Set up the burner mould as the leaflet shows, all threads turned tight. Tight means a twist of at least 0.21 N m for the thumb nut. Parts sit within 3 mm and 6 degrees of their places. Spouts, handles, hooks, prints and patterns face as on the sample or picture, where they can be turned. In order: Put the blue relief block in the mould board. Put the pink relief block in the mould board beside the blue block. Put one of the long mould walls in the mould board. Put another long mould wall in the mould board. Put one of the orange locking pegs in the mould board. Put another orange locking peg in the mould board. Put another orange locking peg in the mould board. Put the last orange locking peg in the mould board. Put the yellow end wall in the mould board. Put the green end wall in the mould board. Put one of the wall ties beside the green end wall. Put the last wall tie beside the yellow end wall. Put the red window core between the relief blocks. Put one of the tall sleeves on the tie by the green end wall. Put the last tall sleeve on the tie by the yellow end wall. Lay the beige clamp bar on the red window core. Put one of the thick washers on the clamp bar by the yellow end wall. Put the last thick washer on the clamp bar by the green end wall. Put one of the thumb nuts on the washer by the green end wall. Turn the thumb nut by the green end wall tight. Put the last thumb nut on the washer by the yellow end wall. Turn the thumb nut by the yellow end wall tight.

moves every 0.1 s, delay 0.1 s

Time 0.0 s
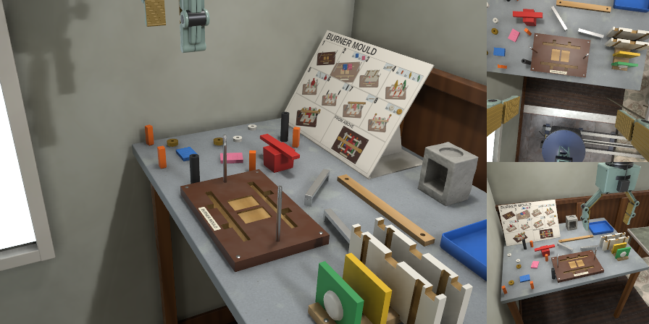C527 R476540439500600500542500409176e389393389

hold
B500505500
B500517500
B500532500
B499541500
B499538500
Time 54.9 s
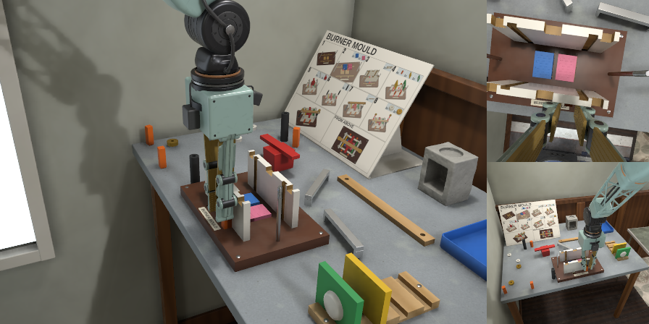C527 R492621452500600500543500410028e418453415

R500469500
R500467500
R495471509499500501508
R488476525
R480485540
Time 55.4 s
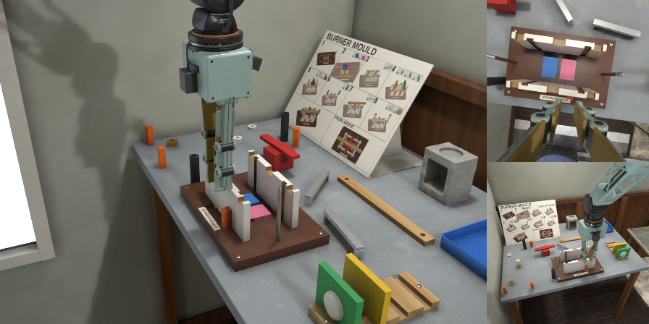C527 R491605454500600500543500410030e411445413

R476494547
R475500550
R475503550
R474505550
R474507550
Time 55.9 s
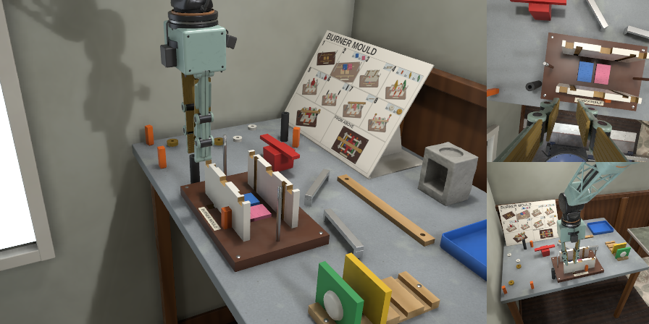C527 R479603479500600498543499410036e403444426

R475507550
R475507550
R475509550502499500500
R475511550
R475512547
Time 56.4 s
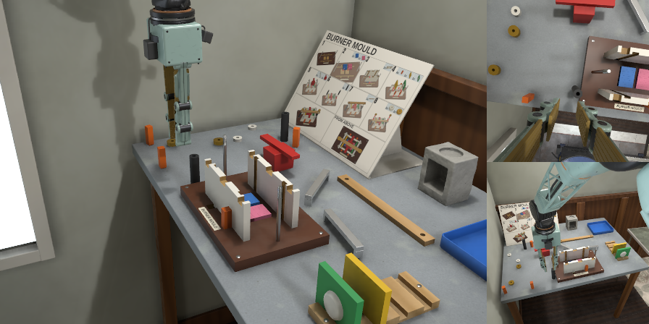C527 R466607506500600498544498410036e397450442

R477512545
R481515538
R486516530
R490515519
R495512510
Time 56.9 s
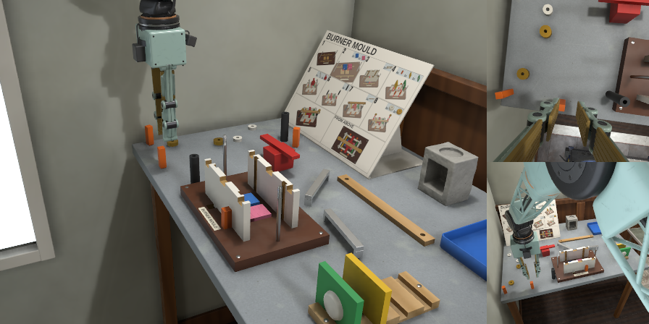C527 R456614526500600498544498410036e392458456

R498507503
hold
R500501500
hold
hold
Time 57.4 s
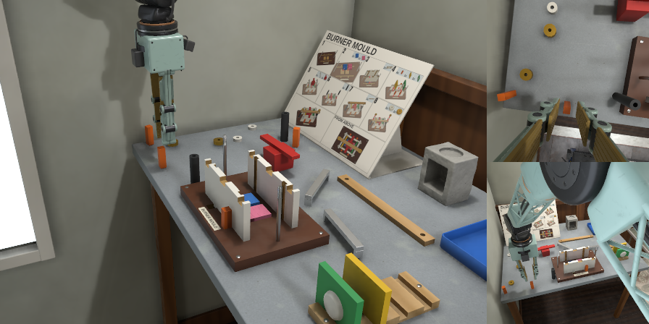C527 R455617527500600500544500410036e392460458

R500505500
R500511500
R500516500500501500500
R500516500
R500514500
R500511500
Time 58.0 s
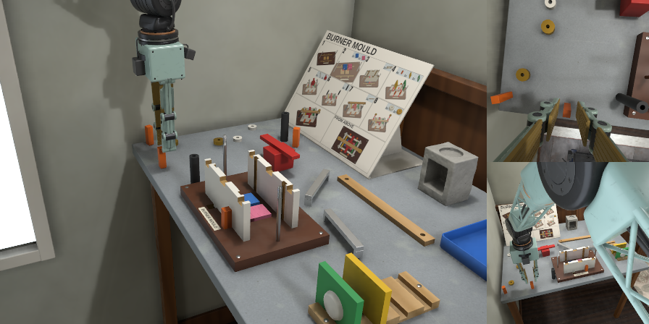C527 R455622527500600500543500410036e393463460

R500507500
R500504500
R500503500
hold
R499501500500500500464
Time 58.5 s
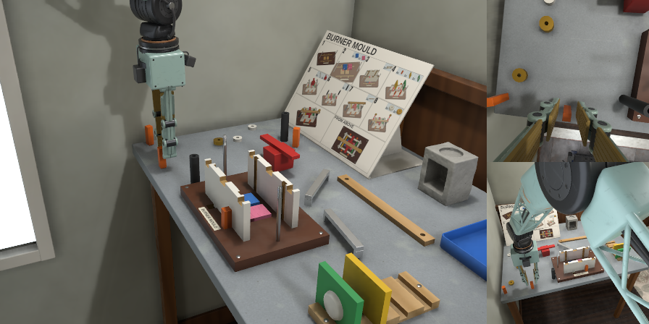C527 R455626527500600500543500410036e394465461

hold
R500500500
hold
hold
hold
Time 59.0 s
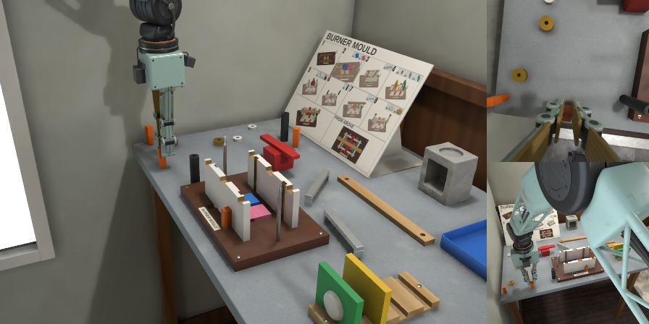C527 R455626527500600500543500410015e394465461

R500495499
R500486498
R498477488
R497471471
R498470457
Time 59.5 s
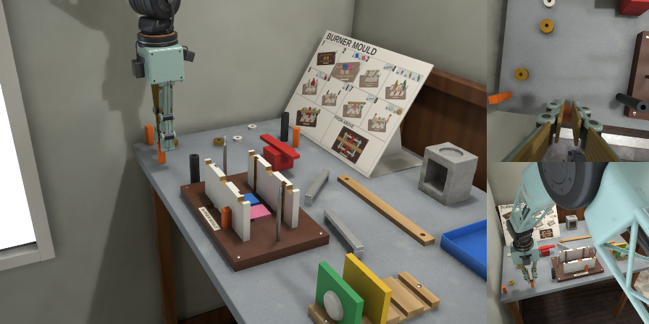C527 R454621526501600500543500410015e393461458

R502472451
R508475451499500502500
R516476452
R525476456
R534478462
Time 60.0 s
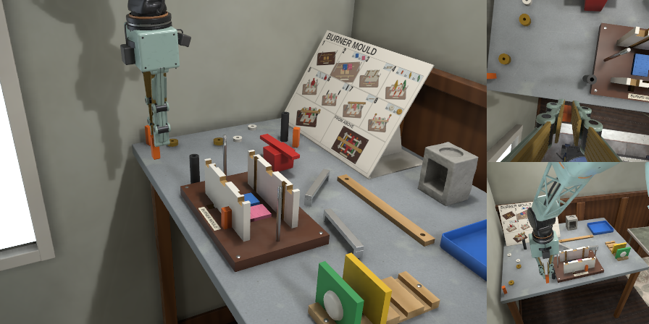C527 R457607502501600502543501410015e391444441

R543479469
R549481477
R552484484
R554487491
R556489496
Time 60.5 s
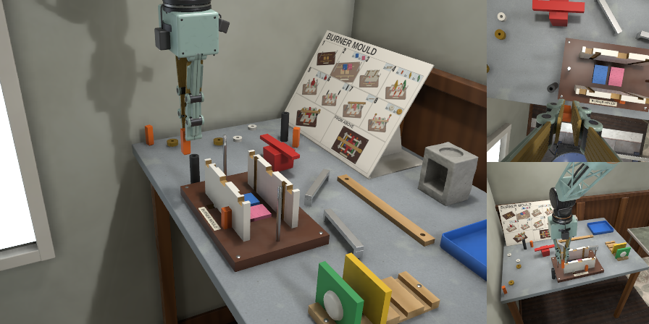C527 R478596487499600501543501410015e401444429

R558492500
R557496503
R557500505
R554509507
R548522508
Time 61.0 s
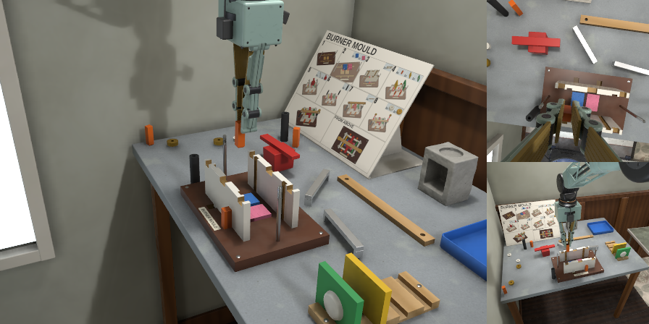C527 R507592486498600500543501410015e416461429

R534536507
R516545504
R504545502
R499539501
R499528501
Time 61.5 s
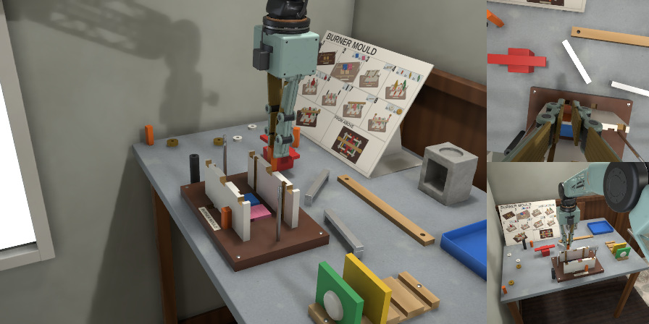C527 R521609488498600500543500410015e428481433

R500518501
R500510500
hold
hold
hold
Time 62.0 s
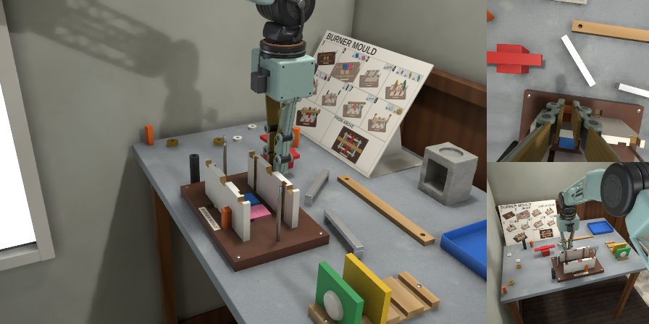C527 R521618488500600500543500410015e429484434

hold
R498502500
R497503499
R497505499
R498505499
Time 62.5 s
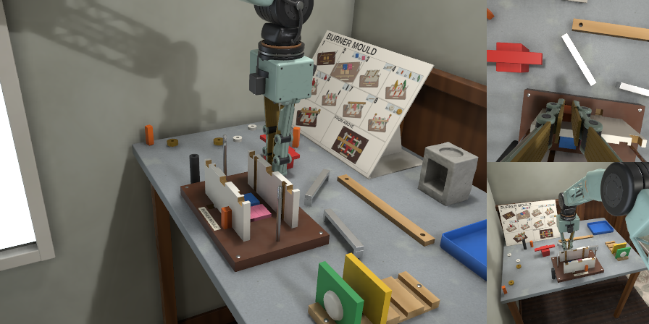C527 R520619488500600500543500410015e429483434

R499506499
R499507500
R500508500
R500508500
R500507500
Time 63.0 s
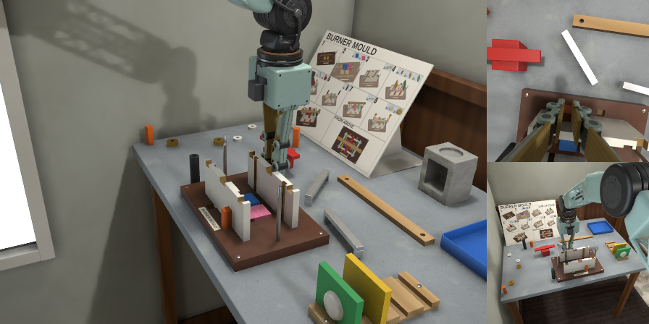C527 R520622488500600500543500410015e429484434

R500509500
R500509500
hold
hold
R500504500
hold
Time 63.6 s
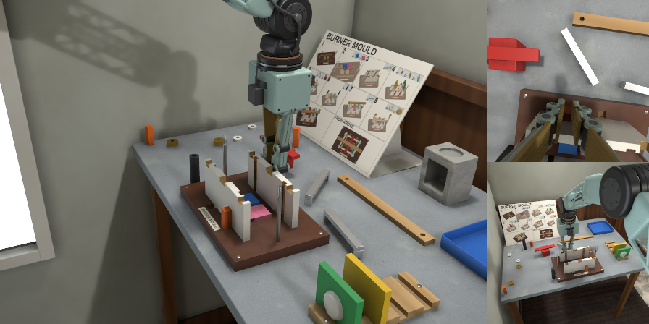C527 R520624488500600500543500410015e430486434

hold
R500506500
R500508500
R500508500
hold
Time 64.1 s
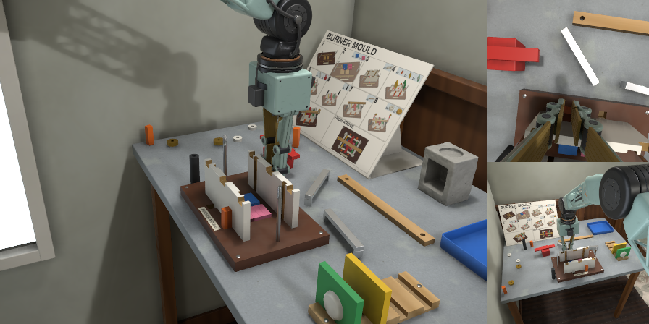C527 R520625488500600500543500410015e430486434

hold
R500505500
R500503500
R500501500
R500500500
hold
hold
R500499500500500499513
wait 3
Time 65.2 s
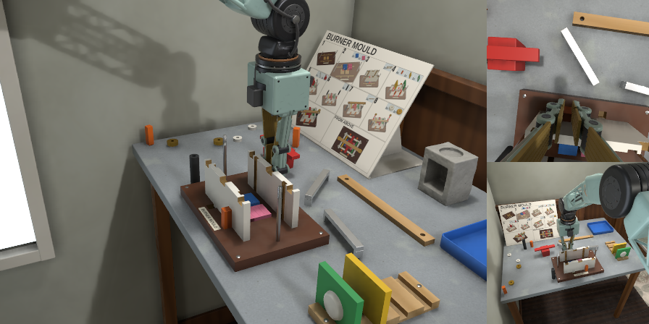C527 R520625488501600500543500410019e430485434

hold
hold
R500496500
R500488500
R500479500
R500472500
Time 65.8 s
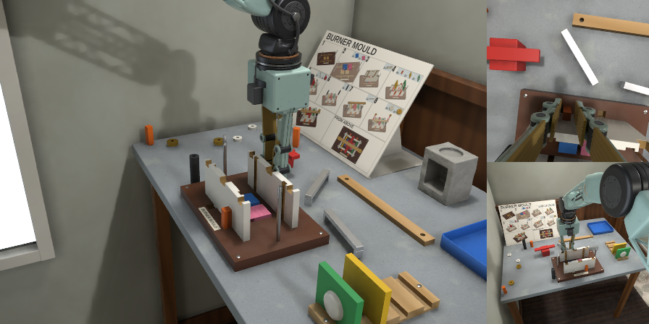C527 R520623488501600500543500410028e429484434

R500469500
R500468500
R502473510501498500500
R506482527502493498500
R511492543502488496508
